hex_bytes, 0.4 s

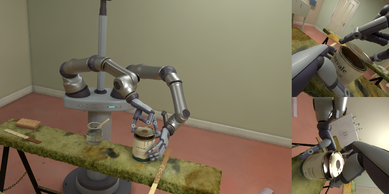R 50 655 1209, 1 86 -51, 99 -7 -10, 57, tips 17 -3 137, 28 110 139, 6 32 79, -11 28 71. L 59 745 1216, -89 36 -28, -31 0 95, 106, tips 17 27 128, 29 -123 133, 5 -124 133, -18 -124 129. Camera 805, 3 37 93, 100 -9 0

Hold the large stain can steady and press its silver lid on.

8007FF8008008008009907EA7F68018008008008008008008008008008068038148008008000008007B08227FC83381380082580C800800800
